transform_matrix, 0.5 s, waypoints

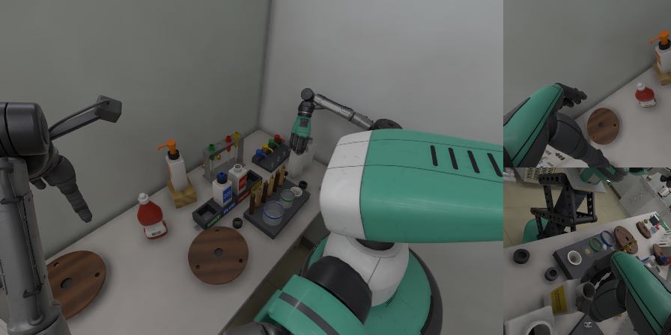R 438 -422 170, -1 -1 -100, -49 87 0, 22, tips 15 29 124, 21 65 125, 4 67 125, -13 60 122, -28 62 109. L 481 352 472, 0 -1 -100, -100 0 0, 96, tips 15 12 123, 21 -106 124, 4 -106 125, -13 -107 122, -28 -104 102. Base. Camera 97 348 800, 45 -57 -69, -74 -67 7
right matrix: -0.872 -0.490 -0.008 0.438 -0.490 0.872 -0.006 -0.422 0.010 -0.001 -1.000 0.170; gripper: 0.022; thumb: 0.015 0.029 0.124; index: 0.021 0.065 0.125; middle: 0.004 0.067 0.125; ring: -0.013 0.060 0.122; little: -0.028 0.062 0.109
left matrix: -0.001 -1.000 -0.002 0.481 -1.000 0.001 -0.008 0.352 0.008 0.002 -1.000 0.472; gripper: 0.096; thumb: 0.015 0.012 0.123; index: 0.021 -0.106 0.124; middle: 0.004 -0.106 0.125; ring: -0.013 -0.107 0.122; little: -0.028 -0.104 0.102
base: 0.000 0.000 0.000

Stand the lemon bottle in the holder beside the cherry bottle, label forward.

right matrix: -0.895 -0.447 -0.004 0.443 -0.447 0.895 -0.003 -0.413 0.005 -0.001 -1.000 0.238; gripper: 0.007; thumb: 0.016 0.048 0.118; index: 0.021 0.054 0.122; middle: 0.004 0.060 0.123
left matrix: -0.001 -1.000 -0.001 0.481 -1.000 0.001 -0.008 0.352 0.008 0.001 -1.000 0.472
